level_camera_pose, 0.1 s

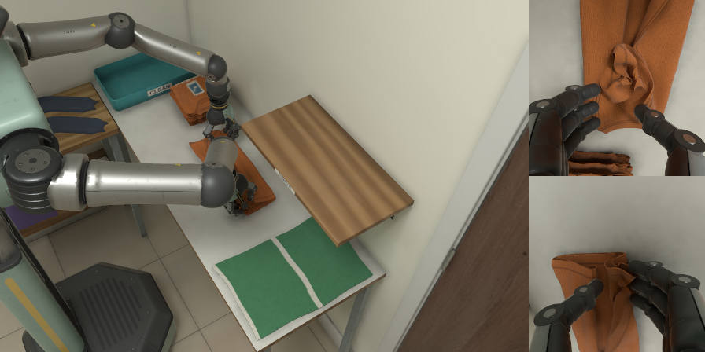R -59 1334 960, 24 96 15, -82 28 -50, 31, tips 0 -25 145, 23 22 146, 0 24 146, -23 22 146. L -137 1299 1209, -1 100 -1, -84 -1 -54, 41, tips 0 30 145, 23 -28 146, 0 -29 146, -23 -27 146. Base. Camera 2130, 1 78 62, 100 -1 0
R485834490524596515418528450031t500500500i500500500m500500500r500500500 L466825552499600499416499446041t500500500i500500500m500500500r500500500 B500500500

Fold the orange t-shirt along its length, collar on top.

R486834491525596516419530450031t500499500r500501500 L467825553500600499416499446043t500501500i500498500r500498500
